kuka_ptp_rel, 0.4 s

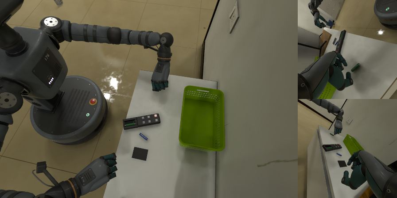R joints 41 82 -30 94 125 -60 -49, 451 -300 91, 22 26 -94, 60 72 34, 10, tips 18 29 106, 18 65 108, 6 43 74, -10 40 66, -21 39 60. L joints 75 18 -44 43 87 -91 -96, 575 98 25, 29 -10 -95, 32 95 0, 11, tips 17 -29 106, 17 -65 107, 6 -44 74, -10 -40 66, -21 -39 59. Torso joints 186. Camera 614 -332 714, -11 45 -88, 98 20 -2

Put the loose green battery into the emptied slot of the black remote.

R: GRIP(10.4)
L: PTP_REL {A1 -0.51, A2 -0.03, A3 0.02, A4 -0.09, A5 -0.15, A6 0.37, A7 -0.40}
L: GRIP(8.1)
L: SET_thumb({thumb_x 0.1, thumb_y -3.4, thumb_z -0.9})
L: SET_index({index_x 0.5, index_y 2.1, index_z -1.0})
L: SET_middle({middle_x 0.1, middle_y -0.1, middle_z -1.3})
L: SET_little({little_x -0.3, little_y 0.0, little_z -1.1})
